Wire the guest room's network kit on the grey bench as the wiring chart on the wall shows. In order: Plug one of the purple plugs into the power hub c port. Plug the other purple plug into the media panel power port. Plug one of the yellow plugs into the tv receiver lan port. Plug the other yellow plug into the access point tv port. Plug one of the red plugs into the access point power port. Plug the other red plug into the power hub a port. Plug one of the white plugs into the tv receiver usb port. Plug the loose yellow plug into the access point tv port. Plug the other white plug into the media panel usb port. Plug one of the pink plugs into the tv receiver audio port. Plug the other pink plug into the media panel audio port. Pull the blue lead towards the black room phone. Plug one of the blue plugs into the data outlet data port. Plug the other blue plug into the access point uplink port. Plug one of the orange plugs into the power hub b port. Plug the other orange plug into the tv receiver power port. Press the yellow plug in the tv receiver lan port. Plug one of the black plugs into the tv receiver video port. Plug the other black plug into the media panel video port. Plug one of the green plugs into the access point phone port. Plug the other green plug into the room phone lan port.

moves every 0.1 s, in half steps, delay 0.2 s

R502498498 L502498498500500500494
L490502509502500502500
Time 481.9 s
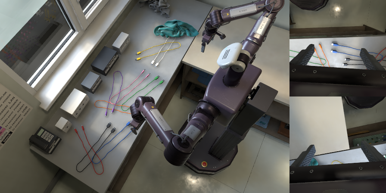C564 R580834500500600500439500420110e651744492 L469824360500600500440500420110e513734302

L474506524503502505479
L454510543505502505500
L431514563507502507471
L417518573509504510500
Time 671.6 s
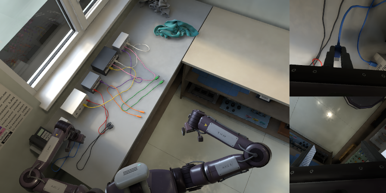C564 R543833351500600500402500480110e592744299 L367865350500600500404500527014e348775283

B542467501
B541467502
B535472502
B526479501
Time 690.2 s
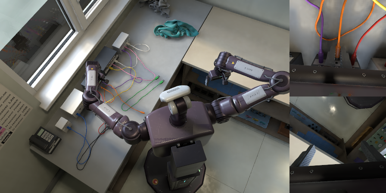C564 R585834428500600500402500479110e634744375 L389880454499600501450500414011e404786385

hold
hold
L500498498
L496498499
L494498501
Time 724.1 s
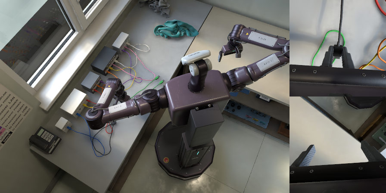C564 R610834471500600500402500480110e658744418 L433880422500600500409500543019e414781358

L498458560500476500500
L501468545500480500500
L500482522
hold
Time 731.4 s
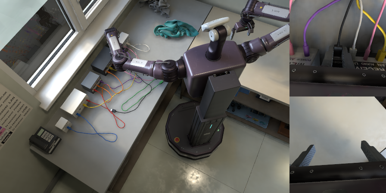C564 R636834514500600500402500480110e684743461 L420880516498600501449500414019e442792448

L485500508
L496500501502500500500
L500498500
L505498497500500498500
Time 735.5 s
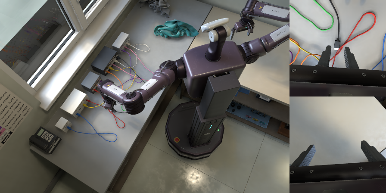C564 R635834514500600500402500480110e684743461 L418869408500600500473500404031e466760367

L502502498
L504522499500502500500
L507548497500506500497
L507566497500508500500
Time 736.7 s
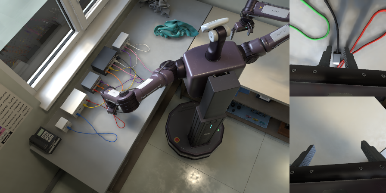C564 R636834514500600500402500480110e684743461 L418888408500600500468500405028e458767372

hold
hold
L502498498500500500472
hold
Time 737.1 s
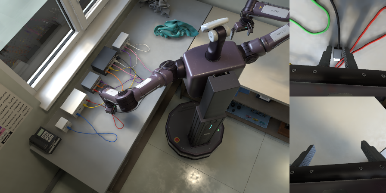C564 R635834514500600500402500480110e684743461 L415889409500600500468500405028e456768374

hold
hold
hold
hold
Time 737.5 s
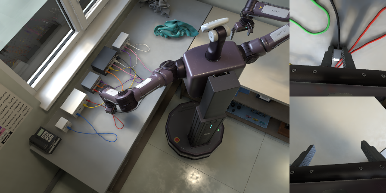C564 R635834514500600500402500480110e684743461 L415889409500600500468500405020e456768374

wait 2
L513496494e510504488
L526492490e517498483
L532484489
L534470491
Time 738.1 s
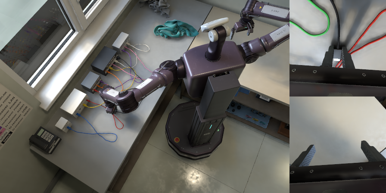C564 R635834514500600500402500480110e684743461 L417888409500600500468500405019e457768373

L530444503
L527422521500502500500
L525432557500508498500
L523454591500510498500
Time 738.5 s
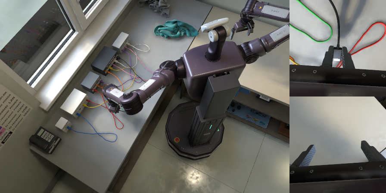C564 R635834514500600500402500480110e684743461 L423879409500600500468500405019e463763368

L521468607500510500500
L520472609500512500500
L522474609500512500500e448532546
L524476609500510500500
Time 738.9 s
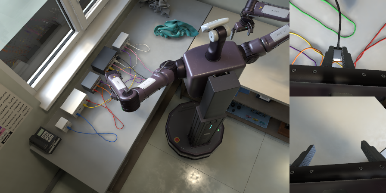C564 R636834514500600500402500480110e684743461 L428869428500600500461500408019e460762371

L524480609502510500500
L524486609500512498500e444528580
L522488609500512500500e449528587
L522492601500510500500e458534582
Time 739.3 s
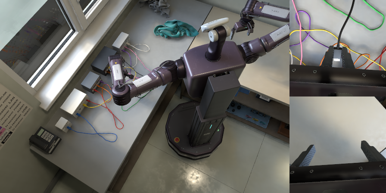C564 R635834514500600500402500480110e684744461 L434864453500600500453500412019e449769383

L518494576500508500500
L512494551
L506496523502502500500
hold
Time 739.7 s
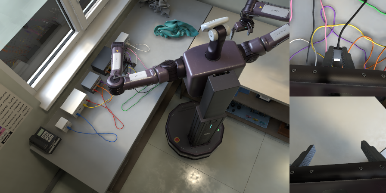C564 R635834514500600500402500480110e684743461 L438863473500600499447500415019e440776401

hold
hold
B500500499
B498501491
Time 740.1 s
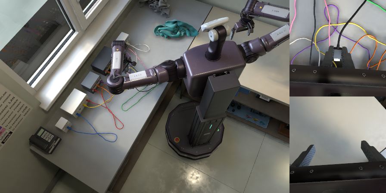C564 R635834514500600500402500480110e684743461 L438863475500600500446500416019e439778404

B496503477
B493505462
B490507449
B488508439
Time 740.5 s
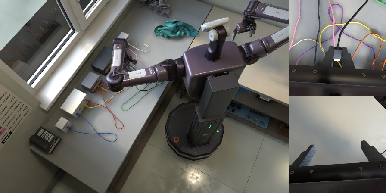C564 R639834510500600500401500484110e685743457 L441863480500600500442500418019e438778407

B488509433
B488509433
B488508437
B489507444
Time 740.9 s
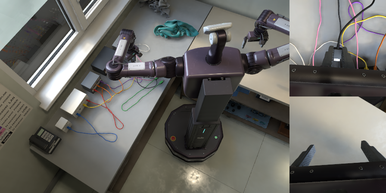C564 R653834489500600500400500503110e688743430 L452863497500600500428500431019e436778425

B492506455
B494504469
B497502485
hold
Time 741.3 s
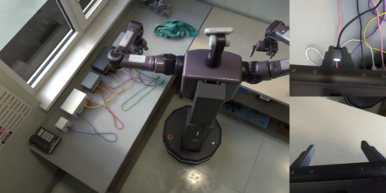C564 R662834470500600500402500519110e686743404 L465863510500600500418500443019e437778443

hold
hold
hold
hold
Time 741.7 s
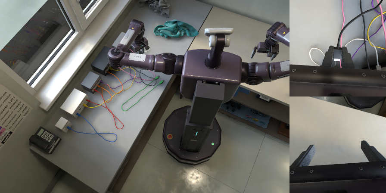C564 R662834468500600500402500521110e685743400 L466863512500600500417500444019e438778446

L492504521500494500500
L487510544500488500500
L486512548500488500500
L487510542500488500500
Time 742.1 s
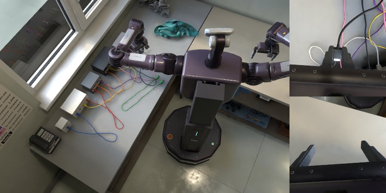C564 R662834468500600500402500521110e686743400 L465863515500600500419500442019e438779448

L488506536502488500500
L486504536502488502500
Re500498502 L486506538502488502500e512510536
L483510552502484502500e517508545
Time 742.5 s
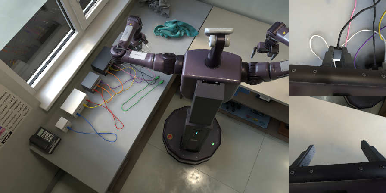C564 R662834468500600500402500521110e686743400 L462866524501600500424500435019e440784455

L472516585502468502500e532518574
L464530597500460502500
L459544586502466502500
L460548560504478503500
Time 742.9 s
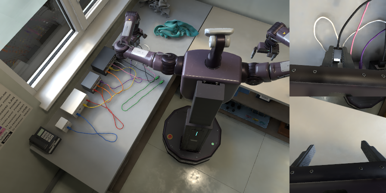C564 R662834468500600500402500521110e685743400 L457869540500600500438500421019e445787467

L464542533
L476528512502498500500
L490512500
hold
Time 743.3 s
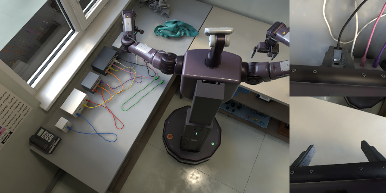C564 R662834468500600500402500521110e685743400 L448879553499600501449500414019e454792480

hold
hold
L498500502
L495500503
L493498505
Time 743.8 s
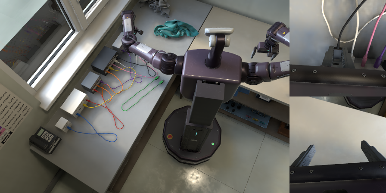C564 R662834468500600500402500521110e685743400 L448880553499600501450500414019e455793481

L491498505
L493498503500500502500
L491500503502500502500
L489498502502500502500
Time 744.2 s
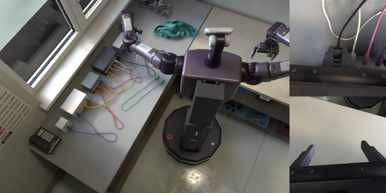C564 R662834468500600500402500521110e685743400 L446880554499600501449500414019e456793483

L487498504502498502500
L483498505
L478500509503498505500
L474500512505498507500
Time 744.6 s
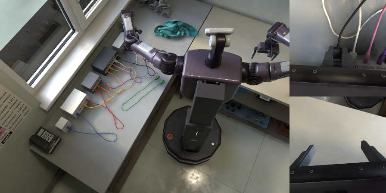C564 R662834468500600500402500521110e685743400 L445880555499600501449500414019e458793484

L471500513
L474500512
L494500501502498500500
hold
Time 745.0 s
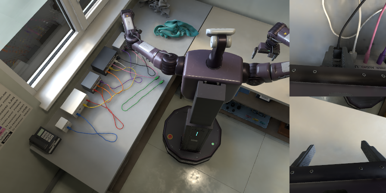C564 R663834468499600500402499521110e686743400 L445880555499600500449499414019e459794486

L494500499502500502500
hold
hold
hold
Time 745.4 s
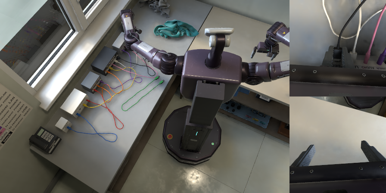C564 R662834468500600500402500521110e685743400 L445881555499600500449500414019e458794485

L490496500504498503500
hold
L492498501
hold
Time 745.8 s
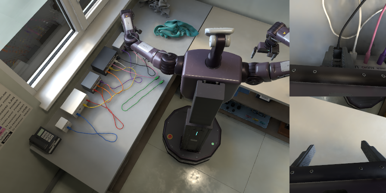C564 R662834468500600500402500521110e685743400 L445881555499600500449500414019e458794484

hold
hold
L492498499
L492496497
L492496499
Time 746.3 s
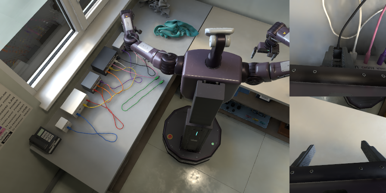C564 R662834468500600500402500521110e685743400 L445881555499600501449500414019e457794484

L492494499
L494494501
L495496503
L495498503
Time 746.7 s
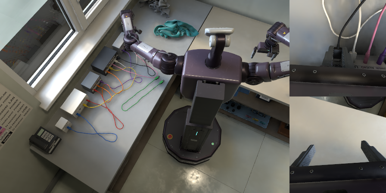C564 R662834468500600500402500521110e685743400 L445880555499600501449500414019e457793484

L495498505502498502500
L497500506
L497502506
L495504503
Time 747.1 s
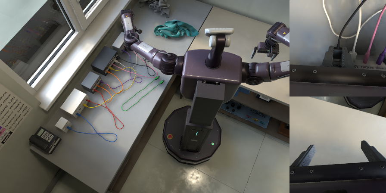C564 R662834468500600500402500521110e685743400 L445880555499600500450500414019e458794485

L494504501
L492504497
L491502494
L489502492
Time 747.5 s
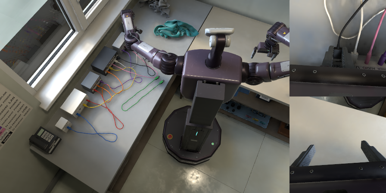C564 R662834468500600500402500521110e685743400 L446881555498600501450500414019e458794485

L489504492
L488502490
L486502488
L488500490
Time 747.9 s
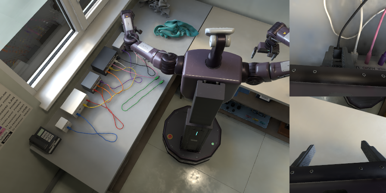C564 R663834468500600500402500521110e685743400 L446881555498600502449501414019e457794484

L489500492
L492502497
L492502499
L492500499502498500500
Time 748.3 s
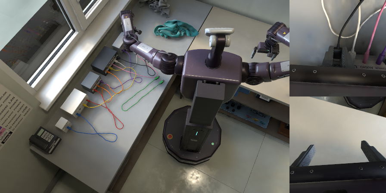C564 R662834468500600500402500521110e685743400 L445881554498600502449501414019e456793483

L492500499
L492500499502498500500
L492500501
L490498500502500502500
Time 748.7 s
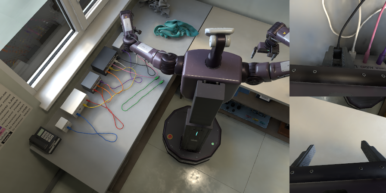C564 R662834468500600500402500521110e685743400 L445880555499600502450502414019e456794483

L489498502
L488498502504498503500
L487498504
L485498504
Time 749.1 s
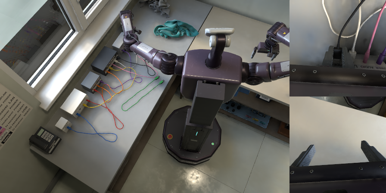C564 R662834468500600500402500521110e685743400 L444880555499600503449502414019e456794483

L485498504501498504500
L483498503
L483498503502498502500
L483498503502496502500
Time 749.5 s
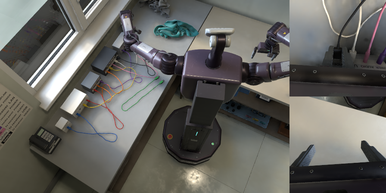C564 R663834468500600500402500521110e685743400 L444880555499600502450501413019e457794483

L483500505502496502500
L481500505
hold
L486500502500498502500
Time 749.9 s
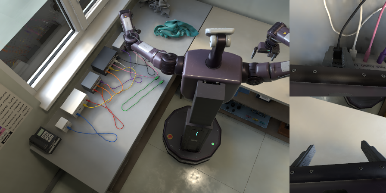C564 R663834468500600500402500521110e685743400 L443880555499600502451501413019e458794485

L484500501
L483500503
L481500503
L496502497500500500500
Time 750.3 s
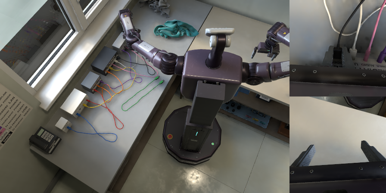C564 R663834468499600500402500521110e685743400 L443880555500600501451501413019e459794486

hold
hold
L496502497
hold
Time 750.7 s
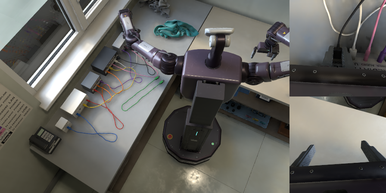C564 R662834468500600500402500521110e685743400 L443880555501600500450501413019e459794486

hold
L498502498
L501502496
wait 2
L500498498500500500500
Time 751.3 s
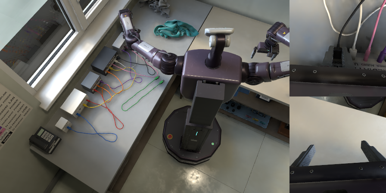C564 R662834468500600500402500521110e685743400 L443880555500600501451501413019e459794486

hold
hold
hold
hold
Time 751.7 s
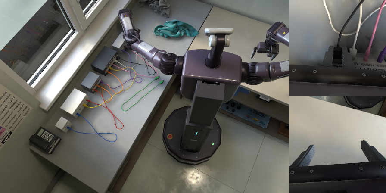C564 R662834468500600500402500521110e685743400 L443880555500600500451501413019e459794486

L500498498500500500510
L500498498500500500509
hold
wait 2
L503498496
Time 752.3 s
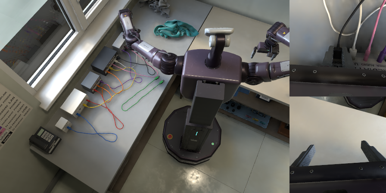C564 R662834468500600500402500521110e685743400 L443880555501600500450500413020e460794486

hold
hold
hold
hold
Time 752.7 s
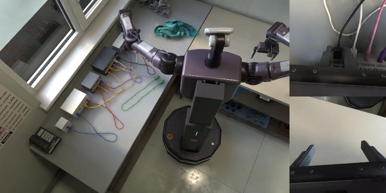C564 R662834468500600500402500521110e685743400 L443880556501600500451501413028e459794486

hold
L501498496
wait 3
L505474495
L510452488500504500500
L522446467502516500500
L535450447500530502500e453470443
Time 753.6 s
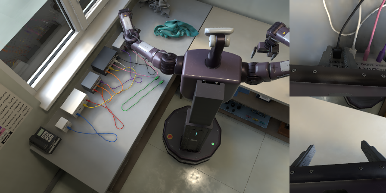C564 R662834468500600500402500521110e685743400 L444878555500600500451500413028e458793485

L544454432500540502500e453458441
L556462420498550500500e458464434
Re499498504 L557472416498552500500e466472436
L546482433498540500500e478482452
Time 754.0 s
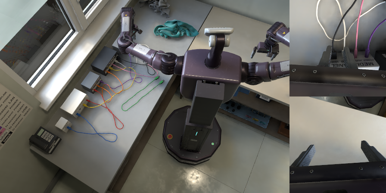C564 R662834468500600500402500521110e685743400 L450867545499600501434500425028e448786473

L532490455498526498500e488492472
L516496478e498496489
hold
hold
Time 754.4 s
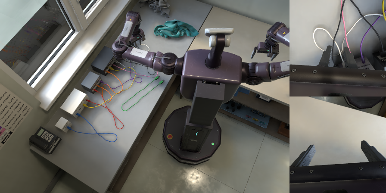C564 R662834468500600500402500521110e685743400 L460863531499600501414500449028e442782461

L500498498500502500500
hold
hold
B499500500
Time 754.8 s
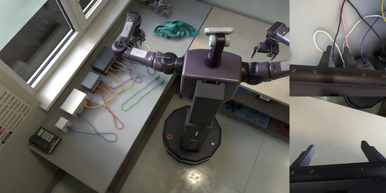C564 R662834468500600500402500521110e685743400 L460863530500600500413500450028e442782461

B494502499
B486504498
B477506497
B469508495
